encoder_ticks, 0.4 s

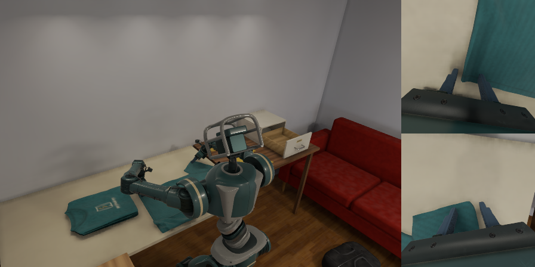R joints 71 33 -79 50 -89 47 -22, 696 -245 802, 48 32 -81, 54 -84 -1, 51. L joints 86 36 -104 71 -87 73 -55, 560 249 799, 1 -1 -100, -100 -1 -1, 46. Torso joints 337. Base. Camera -744 755 1944, 72 -52 -46, -57 -82 5
2857,2419,1145,2617,1036,2578,1800,51,3030,2463,864,2856,1056,2880,1420,46,337,0,0,2048

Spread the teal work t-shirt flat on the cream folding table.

2853,2416,1145,2610,1037,2575,1794,51,3025,2461,863,2852,1054,2875,1419,46,337,0,0,2048
